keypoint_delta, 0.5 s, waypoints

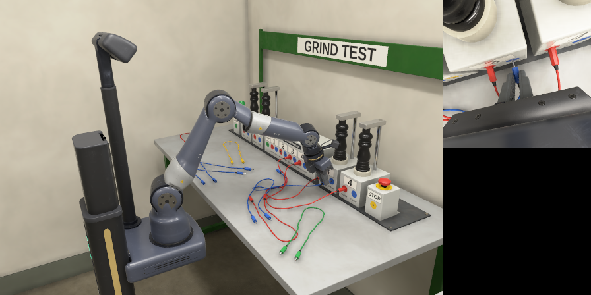R 363 669 1297, 36 92 17, 43 0 -90, 11. Base. Camera 1581, -2 37 93, 100 5 0

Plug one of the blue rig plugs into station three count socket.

R518500509505500490496500509 B500500500
